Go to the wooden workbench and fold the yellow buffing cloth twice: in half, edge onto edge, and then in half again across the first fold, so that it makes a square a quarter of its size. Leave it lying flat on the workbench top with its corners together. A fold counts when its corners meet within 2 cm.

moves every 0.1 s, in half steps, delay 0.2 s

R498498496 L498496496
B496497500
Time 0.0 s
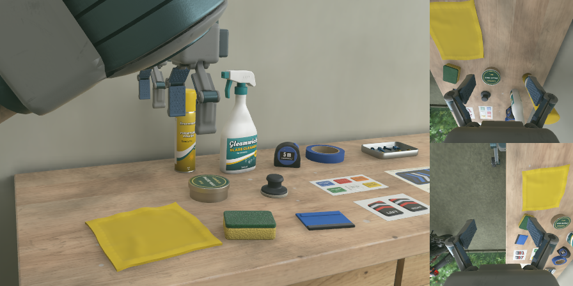C515 R494535401500600500460500592096e488494322 L468546496500600500460500591096e390505512

B487490500
B475481500
B464473500
B457468500
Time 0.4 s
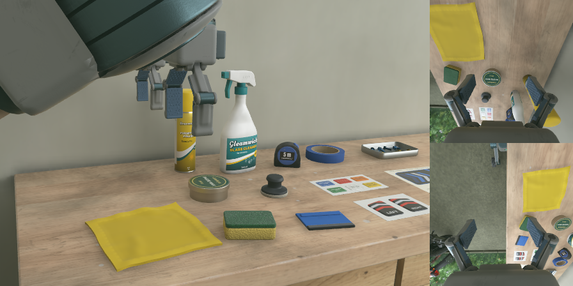C515 R492536399499600499460500592096e486494320 L466547494500600499460501591096e389505510

B454466500
B456468500
B462474500
B473482500
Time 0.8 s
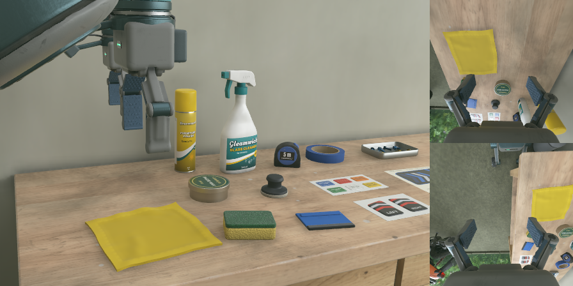C515 R481535376500600500460500592096e476494300 L455546471500600501460500592096e379504491

B485490500
hold
hold
hold
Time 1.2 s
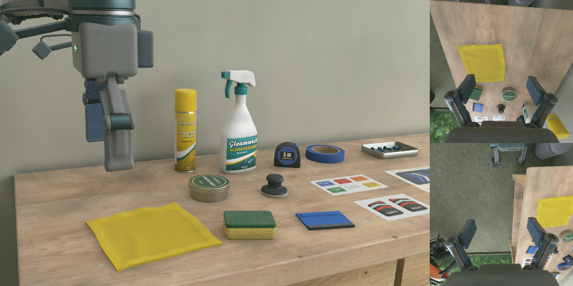C515 R475535365500600501460499592096e468494288 L449545459500600501460499592096e371505478

hold
hold
hold
hold
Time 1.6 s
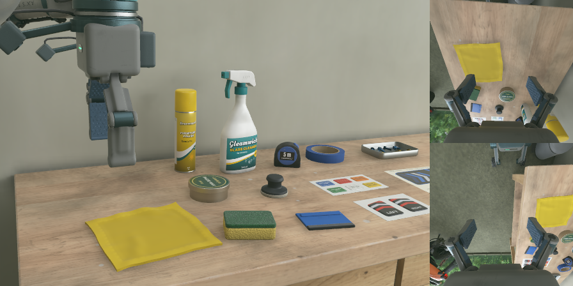C515 R474536368500600500460500592096e468494289 L448546463500600500460500591096e370505479

hold
hold
hold
L511526503500498500460
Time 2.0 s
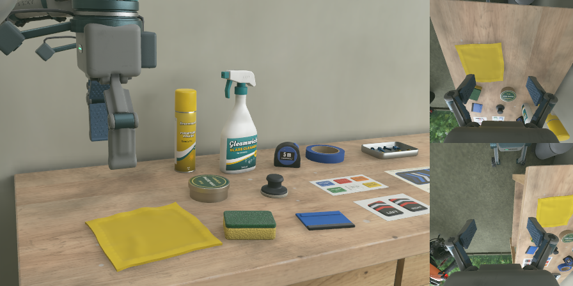C515 R475536367499600500460500592096e468494288 L449546461500600500460500592096e371505478

L525558509500496500460
L540590515500494500460
L545606516500492500460e545538499
L540618515500492500475e542540498
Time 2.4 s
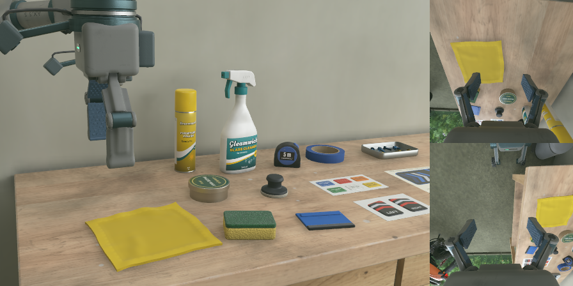C515 R475536367500600500460500592096e468494288 L453555463500600500458500591071e373507478

L532614512502494499500
L520592507502494499500
L511564503
L504530500501498497500
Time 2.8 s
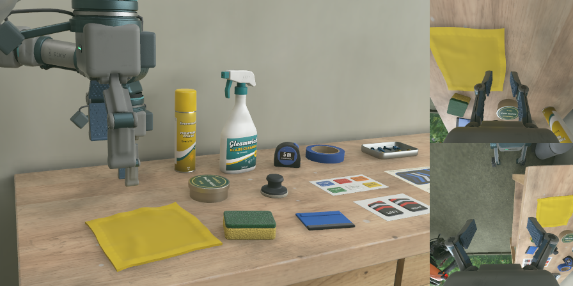C515 R475536367500600500460500592096e468494288 L461580467499600500453500588036e381516478

L501506497
hold
hold
hold
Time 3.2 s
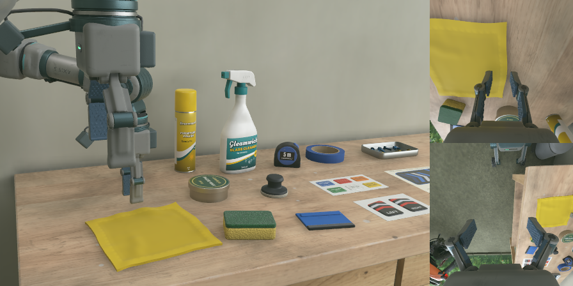C515 R475536367500600500460500592096e468494288 L462586467500600500452500588036e383520479

hold
L498496496
L497492495
hold
hold
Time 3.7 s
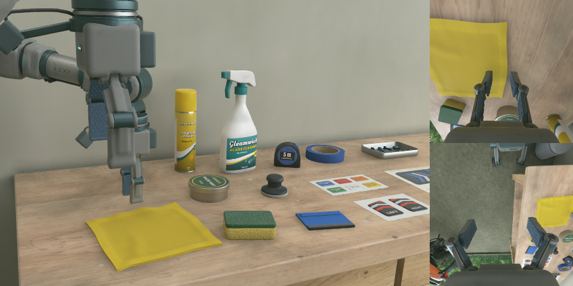C515 R475536367499600500460500592096e468494288 L462586467500600500452500588036e383520479

hold
L500502496
L505520493
L507536492
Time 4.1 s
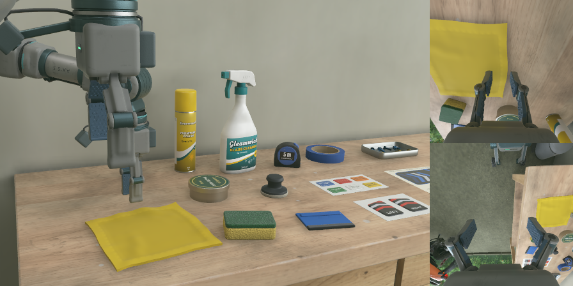C515 R475536367499600500460500592096e468494288 L462586467500600500452500588036e383520479

L507538492
L504528495
L500518496
L498510496
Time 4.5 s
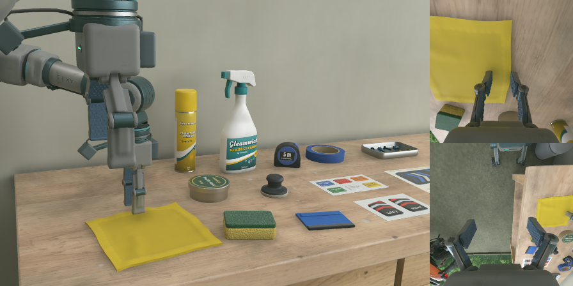C515 R475536367499600500460500592096e468494288 L464592466500600500452500588036e385523478

L498506496
L499504498
L499504498
hold
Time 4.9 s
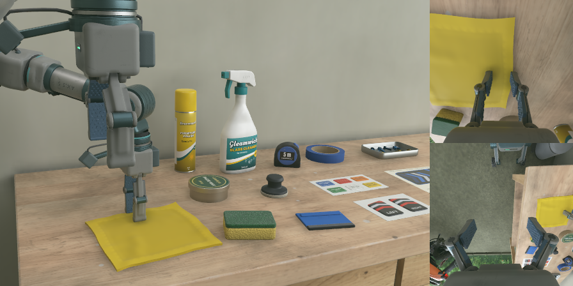C515 R475535367500600500460500592096e468494288 L464595465500600500452500588036e386524478

hold
L499504498500500500490
L499504498500500500490
L499504498500500500490
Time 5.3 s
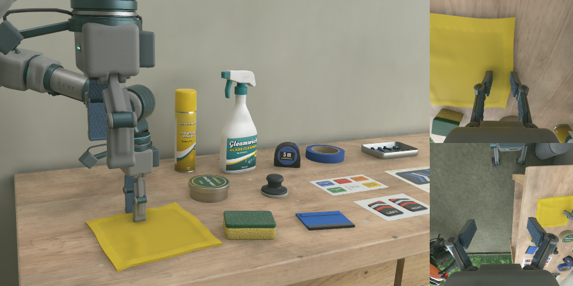C515 R475536367500600500460500592096e468494288 L464595465500600500452500588036e386524478

L497504499501500502490
L497504499501500502490
L497504499500500500490
hold
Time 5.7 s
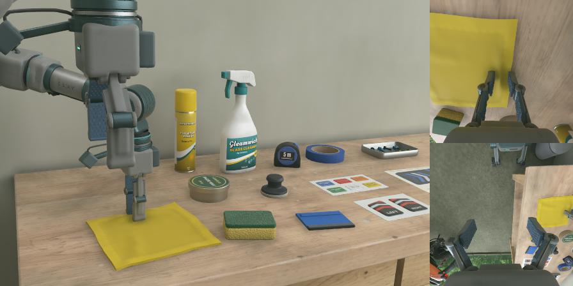C515 R475536367500600500460500592096e468494288 L464595465500600500452500588027e386524478

hold
L497504499501500502490
L497504499501500502492
L497504499500500500493
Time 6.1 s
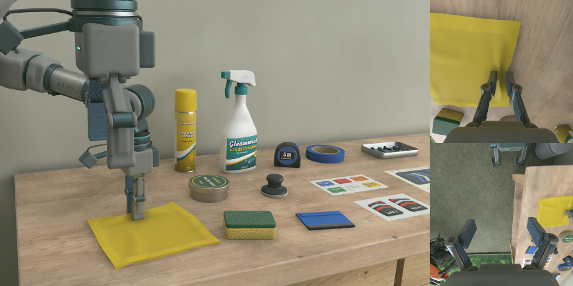C515 R475536367500600500460500592096e468494288 L464595465501600500452500588017e386524478

L497504499500500500497
hold
hold
hold
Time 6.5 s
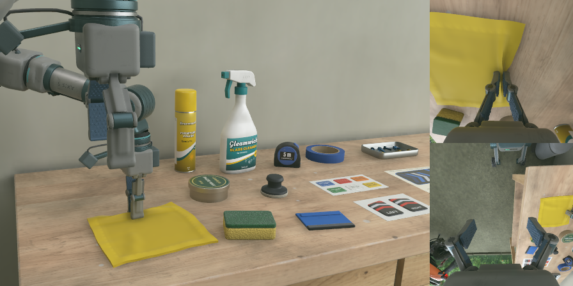C515 R475536367500600500460500592096e468494288 L464595465501600500452500588005e386524478

hold
L499486494507502505500
L504470486514504509500
L512456475520502512500
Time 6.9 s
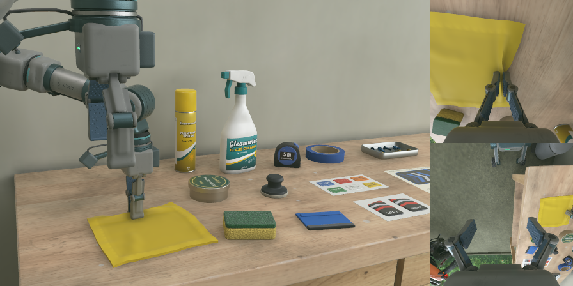C515 R475536367500600500460500592096e468494288 L464595465500600500452500588005e386524478

L515450465525502514500
L519452456528502514500
L524462451528502514500
L526474447528502514500
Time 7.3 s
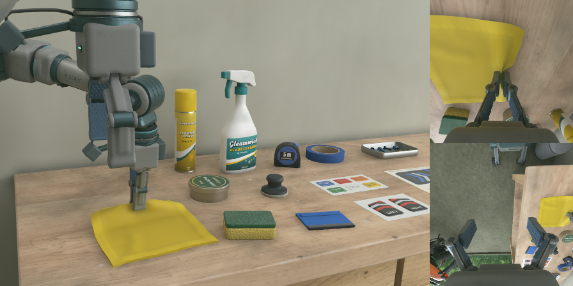C515 R475536367500600500460500592096e468494288 L466588461493599514454484588005e393519473

L529482444527502513500
L528494442525502514500e572498423
L526506443527502513500e571504416
L523520446527502513500
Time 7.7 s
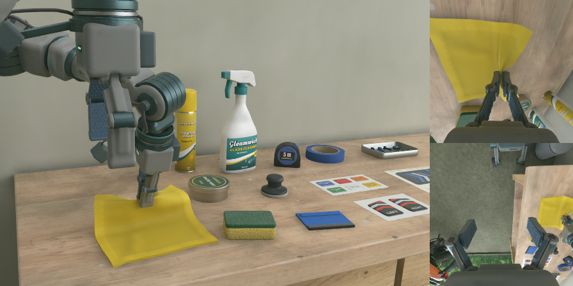C515 R475536367500600500460500592096e468494288 L472582450483593534458462583005e407514459

L522530452527502513500
L517530464525502512500
L510524476521502509500
L503514489512502505500
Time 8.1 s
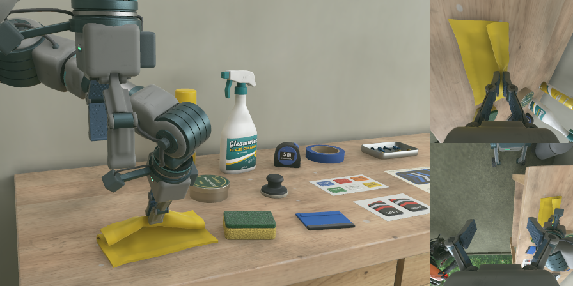C515 R475536367500600500460500592096e468494288 L478587438475582551464443573005e421517442

hold
hold
hold
hold
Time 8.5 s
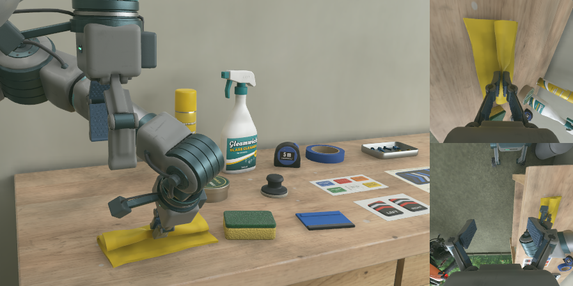C515 R475536366499600500460500592096e468494288 L480590435471575559467434568005e426521434

hold
L496498505
hold
L495498503
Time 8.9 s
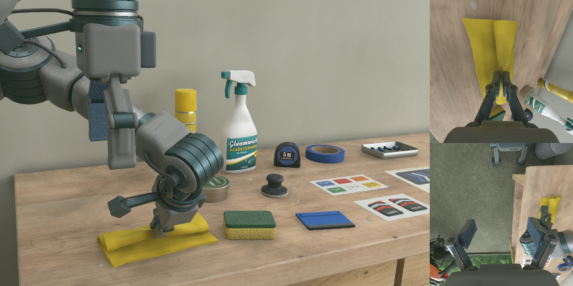C515 R475536367499600500460500592096e468494288 L479590435472575559467434568005e426521435

hold
hold
hold
L499496498500500500531
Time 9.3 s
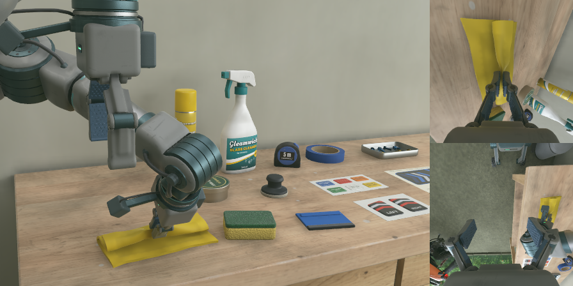C515 R475536367499600500460500592096e468494288 L479591436472575559467434568005e425521435

L500494496
L502492492
L504488486
L510484472497500499500
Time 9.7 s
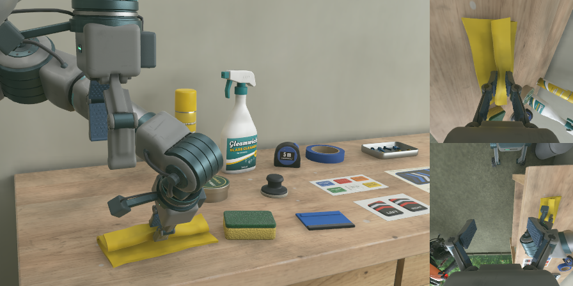C515 R475536367499600500460500592096e468494288 L479590435472575559467434568024e426521435

L517476459494500497500
L518456454480500488500
L518442461468496483500
L516448491475478479500
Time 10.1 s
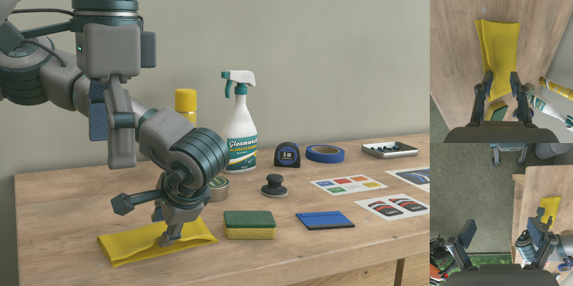C515 R475536367499600500460500592096e468494288 L482587429472577557467436570036e427521431

L516468521486456478500
L516480534491446480500
L518482538493444479500
L517484536493444479500
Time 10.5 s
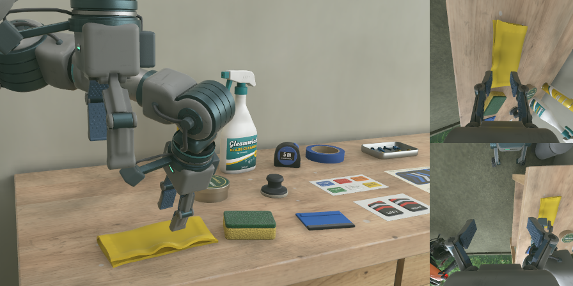C515 R475535366500600500460500592096e468494288 L486578426477589540447454572036e425516434

L517486536493444479500
L518494538494444481500
L518502538494446481500
L517510536496446480500
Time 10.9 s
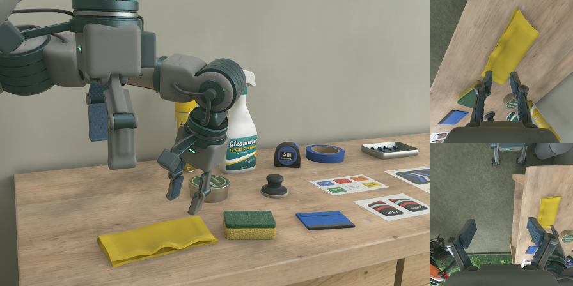C515 R475536367499600500460500592096e468494288 L491575434477594524416468544036e424518436

L517514536496446480500
L515520533494446481500
L514524531493446479500
L513526529495446478500
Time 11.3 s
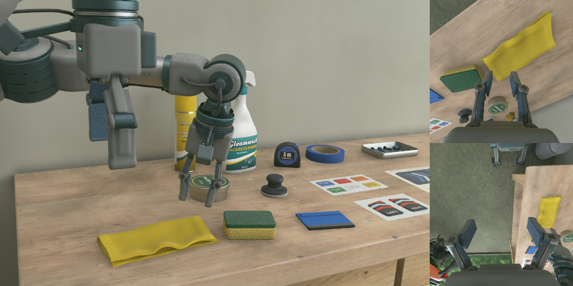C515 R475536367499600500460500592096e468494288 L496577442483598512402482507036e424522438

L512524527494448481500
L510518522496458484500
L506512515496470488500
L501504506499484494500
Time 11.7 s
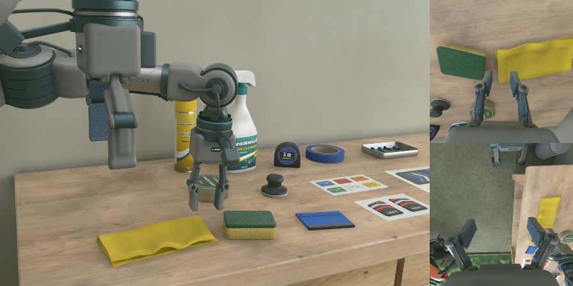C515 R475536367499600500460500592096e468494288 L500583449495600502405496468036e422526444

hold
hold
hold
hold
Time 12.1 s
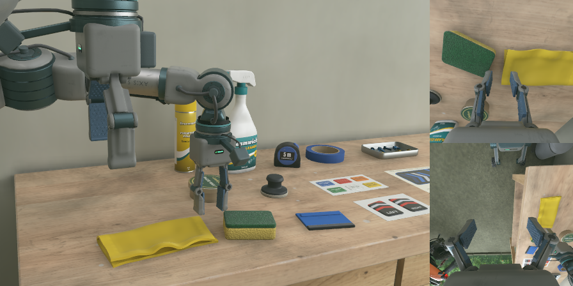C515 R475536367499600500460500592096e468494288 L502585451500600500411500454036e421527446

hold
L494498497
hold
hold
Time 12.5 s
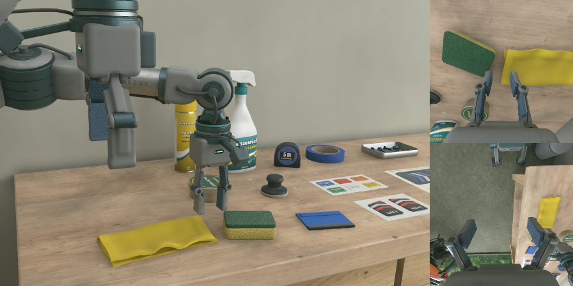C515 R475536367499600500460500592096e468494288 L502585451500600500411500455036e421527446

hold
L484510495
L462532489500496500500
L453544489499494498500
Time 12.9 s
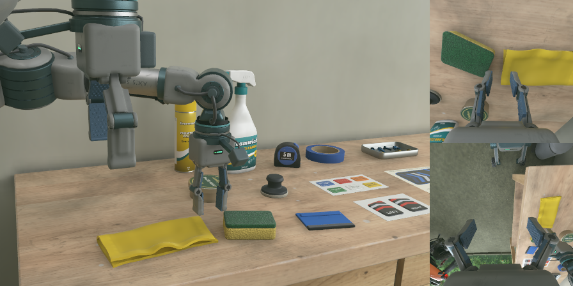C515 R475536367499600500460500592096e468494288 L501585451500600500411500455036e421526447

L462540493
L478532496498498501500
L492520498
L496514497
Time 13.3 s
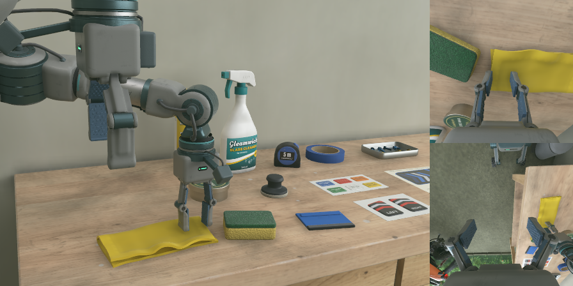C515 R475536367499600500460500592096e468494288 L494593449501600500412501453036e414527456

L496512497
L496508497
L497508499
hold
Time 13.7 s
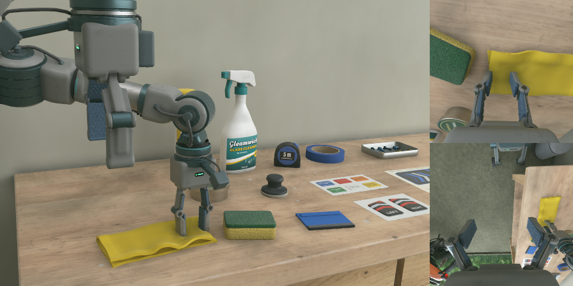C515 R474535367500600500460500592096e468494288 L493595449501600500412501452036e414528457

hold
L496508497500500500490
L496508497500500500490
L497508499501500502490
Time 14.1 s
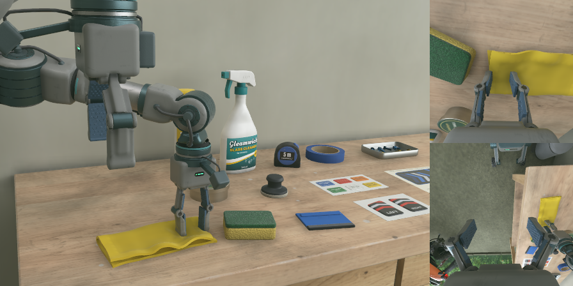C515 R475536367499600500460500592096e468494288 L493595449500600500412500452036e414528457

L498508501501500502490
L498508501500500500490
L496508500500500500491
L496508500501500502491
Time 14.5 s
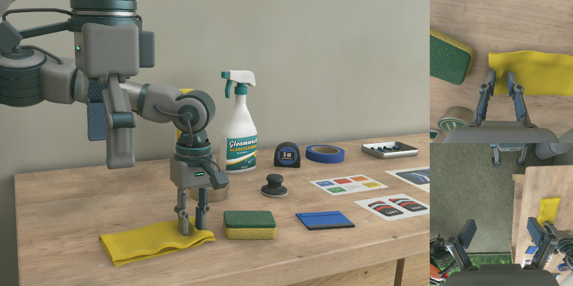C515 R475536367500600500460500592096e468494288 L493595448500600500412500452018e414528456

L498508501501500502494
hold
hold
hold
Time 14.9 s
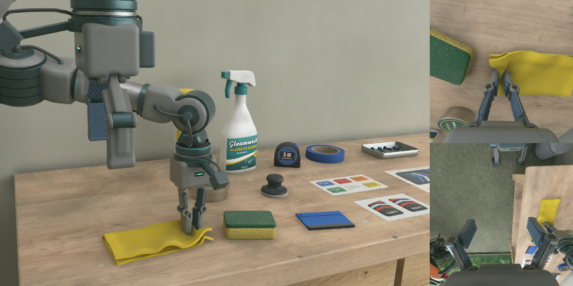C515 R475536367500600500460500592096e468494288 L493595448500600500413500452010e414528456

hold
L492492498503504494500
L485474494508506485500
L475460491511504478492
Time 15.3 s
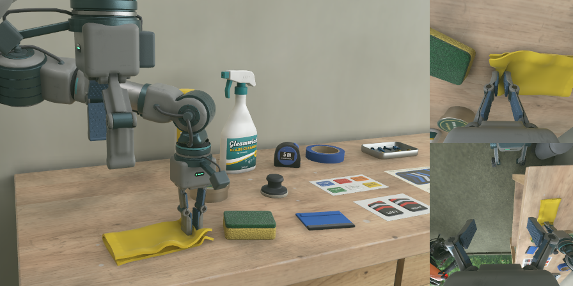C515 R475536367500600500460500592096e468494288 L493595448500600500413500452010e414528456

L466448484514502475500
L459450479514500472500
L453460476514500472504
R499498498 L449472473514500472500
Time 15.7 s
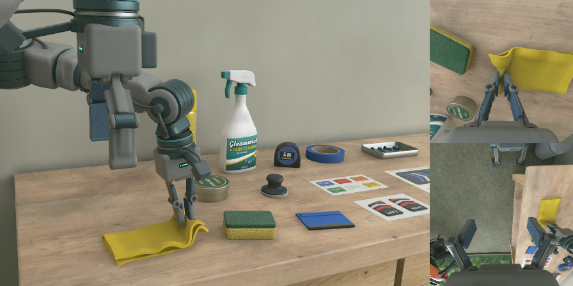C515 R475536367499600500460500592096e468494288 L489588446515598508413517455008e404519464

L445482470515500474500
L443494470515500474500
L443506470515500474500
L448520471514500472500e482504512
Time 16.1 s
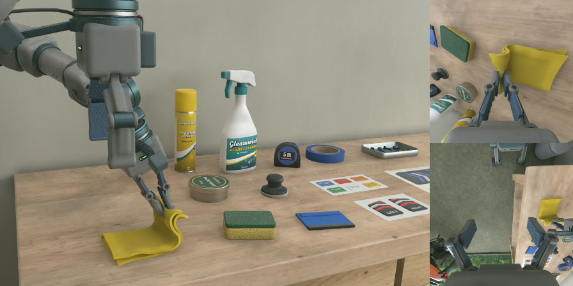C515 R475536367499600500460500592096e468494288 L478581441536591519419541458008e392512471

L452530474514500472500
L464530481514500475500
L477526487513500477500
L489514492
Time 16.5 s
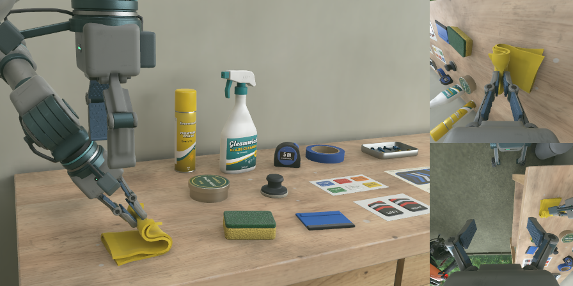C515 R475536367499600500460500592096e468494288 L467585435554579528430561464008e387512474

L495502496503500496500
hold
hold
hold
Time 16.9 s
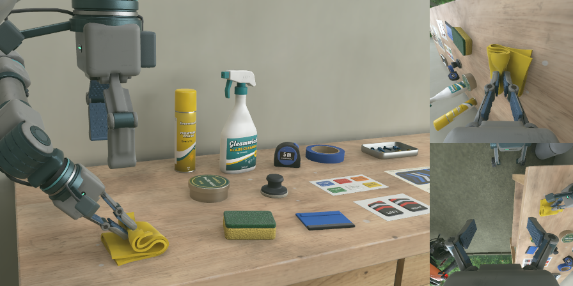C515 R475536367499600500460500592096e468494288 L464589434562571532437570467008e388516475

hold
L502498499
hold
hold
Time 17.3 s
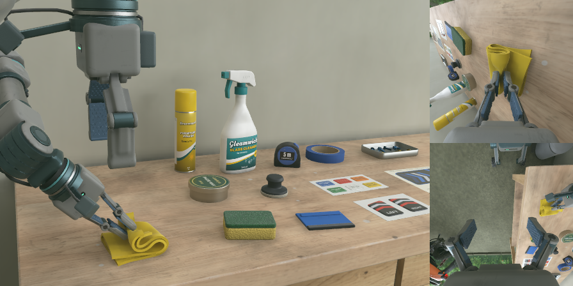C515 R475536367499600500460500592096e468494288 L464589434562572532436570467008e388516475

L499496498
hold
hold
L496496497501500497528
L493494495
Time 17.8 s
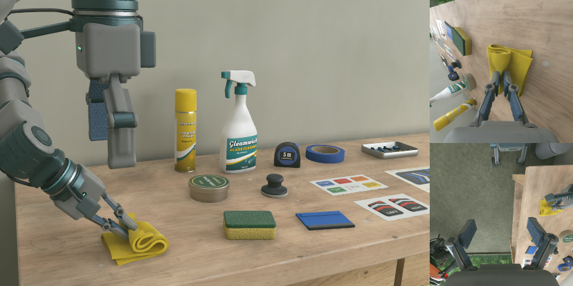C515 R475536367499600500460500592096e468494288 L465589434562572532436570467008e388516475

L490492494500500500500
L486488491
L471484484499500503500
L458476477496500509500e488480499
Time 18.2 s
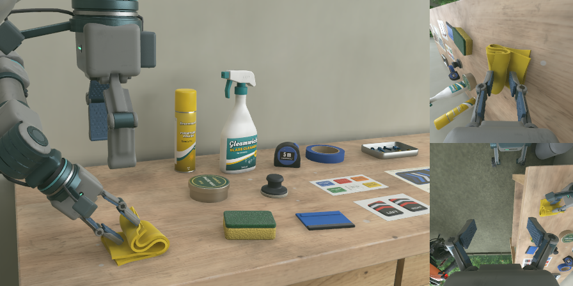C515 R475536367499600500460500592096e468494288 L464589433563571532437570467036e388516475

L455456476489500522500e476458497
L461440482482500535500e466448496
L489448506477498546500
L520466532472498554500
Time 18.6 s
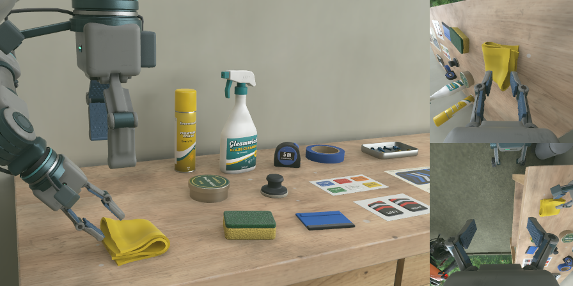C515 R475536367499600500460500592096e468494288 L456584429557577530432564465036e384511475

L535486545469500556500
L536500546469500553500
L526508536475500543500
L516508521484500529500
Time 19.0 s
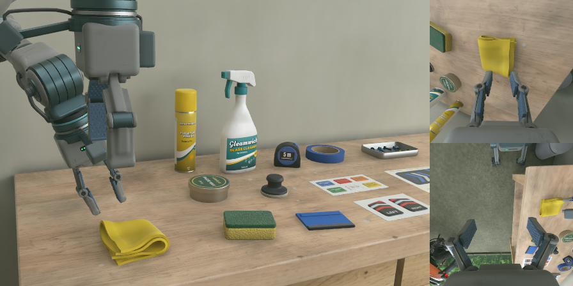C515 R475536367500600500460500592096e468494288 L458576435524596513415527456036e382507475

L507504508491500514500
hold
hold
L497522499
